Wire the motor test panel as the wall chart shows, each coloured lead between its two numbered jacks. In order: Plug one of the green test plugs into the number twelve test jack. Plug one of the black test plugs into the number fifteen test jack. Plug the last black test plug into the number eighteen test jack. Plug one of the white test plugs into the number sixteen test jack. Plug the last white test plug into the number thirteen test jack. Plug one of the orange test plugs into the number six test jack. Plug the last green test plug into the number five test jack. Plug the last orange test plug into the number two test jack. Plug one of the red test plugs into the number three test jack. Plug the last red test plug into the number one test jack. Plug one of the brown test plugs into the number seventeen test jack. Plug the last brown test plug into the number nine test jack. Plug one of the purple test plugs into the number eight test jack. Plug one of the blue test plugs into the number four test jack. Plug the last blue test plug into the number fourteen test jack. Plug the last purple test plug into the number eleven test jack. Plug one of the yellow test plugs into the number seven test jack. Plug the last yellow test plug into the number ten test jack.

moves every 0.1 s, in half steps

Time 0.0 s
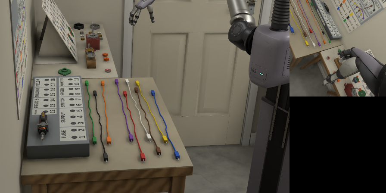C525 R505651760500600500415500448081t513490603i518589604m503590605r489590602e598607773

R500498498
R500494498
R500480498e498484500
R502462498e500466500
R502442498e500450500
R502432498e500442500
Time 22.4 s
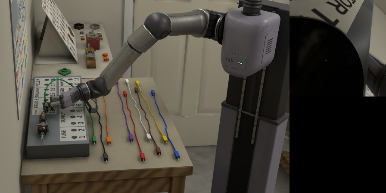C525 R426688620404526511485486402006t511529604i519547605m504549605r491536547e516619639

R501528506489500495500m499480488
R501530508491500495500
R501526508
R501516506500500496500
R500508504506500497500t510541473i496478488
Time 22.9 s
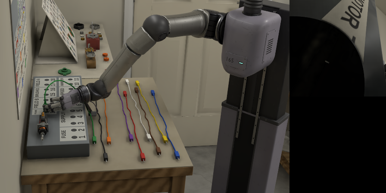C525 R426689620404527509485480403006t509530604i519547605m505550605r491536547e515621640

R500506504
hold
R502506504504502498500
hold
hold
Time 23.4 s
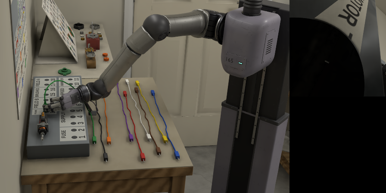C525 R426689620404527510485482403006t509530604i519547605m506550605r491536547e515620640

hold
R500500500500500500500
hold
hold
hold
R502498500
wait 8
R502500502t504525489i498487495m499488494
R502504504502500500500t500503500i500499500m500499500
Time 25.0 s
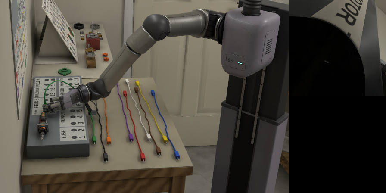C525 R425689620404527510485482403006t509529604i520547605m506549605r491536547e515620639

R503506506t500499500i500501500m500501500
Rt500498500i499502500m500502500
Rt500497499i499503499m500503499
Rt501493499i500506499m500506499r500499502
Rt502493500i500508499m499507499r500499504
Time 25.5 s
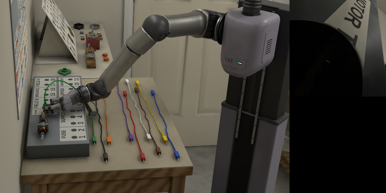C525 R425690621404528510485483403016t509525604i519552605m506555605r491536547e515620640

Rt503496501r500498505
R502498500500500500500i500503500m499500500r500499505
Rr500499504
R504496500i501499500r500500503
R506494499r500500502
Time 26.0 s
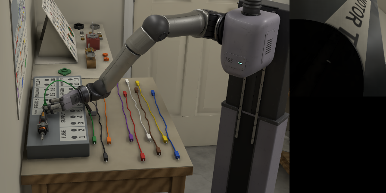C525 R425690621405528510484483403024t512521605i520558605m505557605r492534554e515620640

R512488499
R522482496
R532470496
R542450493
R549430488494504497500
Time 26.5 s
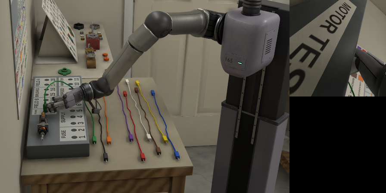C525 R429687620405528510485483403023t512521605i520557605m505557605r492534555e518616638

R556416478487510493500
R560414463476518487500
R564422446466526480500
R567438434457532473500
R570452428452536467500
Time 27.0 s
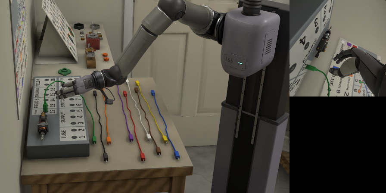C525 R440672613409538516471470409023t512521605i520557605m505557605r492534555e528600636

R572466423452536463500
R572476421451536461500e550458496
R570484422451536459500e529462509
R570488422453534457500e518466514
R568492424452534453500
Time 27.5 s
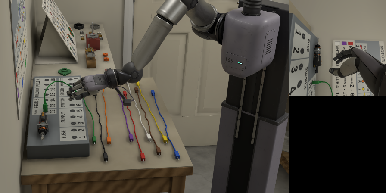C525 R453669599427565519442456431023t512521605i520557605m505557605r492534555e536592636

R568494426452532451500
R568496426452530449500
R566502428454528449500
R561510433454526447500
R556522439456524447500
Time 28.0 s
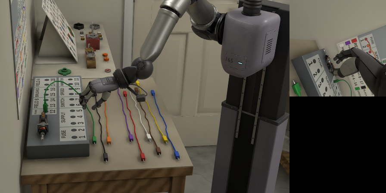C525 R466670585455589508417462458023t512521605i520557605m505557605r492534555e537588638

R552534444456522445500
R548544446456522445500
R545554451456518449500
R539564457461516454500
R532574466468512463500
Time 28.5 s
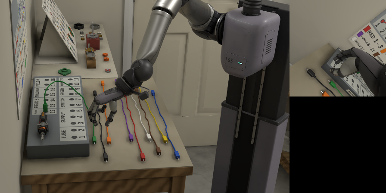C525 R476679574488598485404485478023t512521605i520557605m505557605r492534555e529592640

R522584477479508474500
R515582486488504483500
R508570495
R506548499
R504526502498500500500
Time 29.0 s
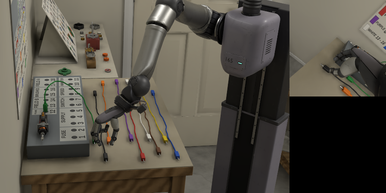C525 R479693571499597476402495483023t512521605i520557605m505557605r492534555e525601637

R504512502
hold
hold
R502498500
hold
R502502500
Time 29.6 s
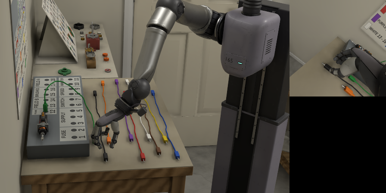C525 R479695571499597475402495483023t512521605i520557605m505557605r492534555e525602637

R502514500500502500500
R502528500
R502540500500504500500
R502542500
R502536500e504528485
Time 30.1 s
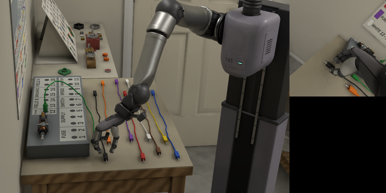C525 R480700571499597476401495484023t512521605i520557605m505557605r492534555e525606635

R502524500e505520487
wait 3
Rt501500500
hold
hold
Rt500506500i500496501m500496501
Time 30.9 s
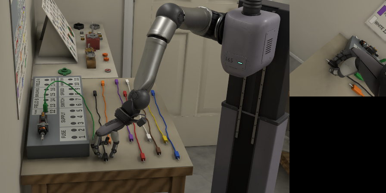C525 R479703571499597475401495485023t512522605i520557605m505557605r492534555e526609633

hold
Ri500495500m500495500
Rt500506500i499493500m500494500
Rt500505500i500493500m500494500
Ri500494500m500495500
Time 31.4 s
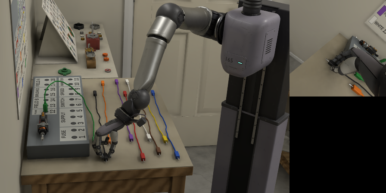C525 R479703571499597475401495485011t512528605i520551606m505551606r492534555e526608633

Rt501507497i499496498m500497498
Rt502515494i498494497m500494496r500500498
Rt503522491i498491496m499491495
Rr500500497
Rt501514495i499493497m500494497
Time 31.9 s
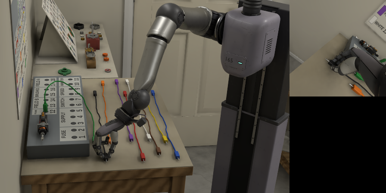C525 R480703571499597475401495485008t513530604i520550606m505550605r492534553e526609633

Rr500500498
Rr500500498
Rr500500498
R502496502
R502488502r500501498
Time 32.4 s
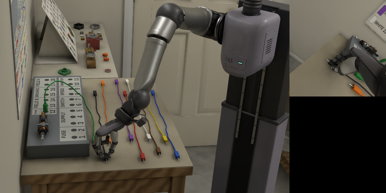C525 R480703571499597476401495485008t512529604i520550605m506550605r492534550e526609633

R504472502
R506448499
R508422503t502514495r500501498
R507400509504496504500
R500390522511492511500
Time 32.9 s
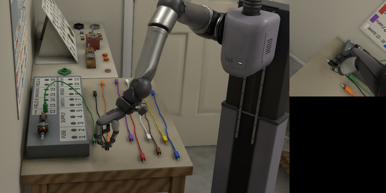C525 R480691571498597476401494484008t513529604i520550605m506550605r491536547e526601636

R489390542520484520500
R476396559529478527500
R466404574536472534500
R457412585541470540500e535432538
R454422594543468543500e538438532
